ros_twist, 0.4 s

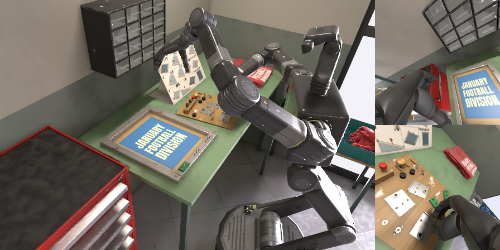R 327 -376 85, 2 20 -98, -11 -97 -21, 17, tips 15 31 124, 23 63 125, 6 63 125, -10 41 66, -21 39 59. L 558 15 476, 0 0 -100, -100 0 0, 96, tips 15 12 123, 21 -106 124, 4 -106 125, -13 -107 122, -28 -104 102. Base. Camera 336 986 975, 12 -78 -61, -98 -19 5

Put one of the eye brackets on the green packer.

right_twist: {linear: {x: -0.006, y: -0.023, z: -0.042}, angular: {x: 0.01, y: 0.01, z: -0.07}}
right_gripper: {position: 0.017}
right_thumb: {thumb_x: 0.000, thumb_y: 0.000, thumb_z: 0.000}
right_index: {index_x: 0.000, index_y: 0.000, index_z: 0.000}
right_middle: {middle_x: 0.000, middle_y: 0.000, middle_z: 0.000}
right_ring: {ring_x: 0.000, ring_y: 0.000, ring_z: 0.000}
right_little: {little_x: 0.000, little_y: 0.000, little_z: 0.000}
left_twist: {linear: {x: 0.001, y: 0.001, z: -0.001}, angular: {x: 0.00, y: 0.00, z: 0.00}}
left_gripper: {position: 0.096}
left_thumb: {thumb_x: 0.000, thumb_y: 0.000, thumb_z: 0.000}
left_index: {index_x: 0.000, index_y: 0.000, index_z: 0.000}
left_middle: {middle_x: 0.000, middle_y: 0.000, middle_z: 0.000}
left_ring: {ring_x: 0.000, ring_y: 0.000, ring_z: 0.000}
left_little: {little_x: 0.000, little_y: 0.000, little_z: 0.000}
cmd_vel: {linear: {x: 0.000, y: 0.000}, angular: {z: 0.000}}
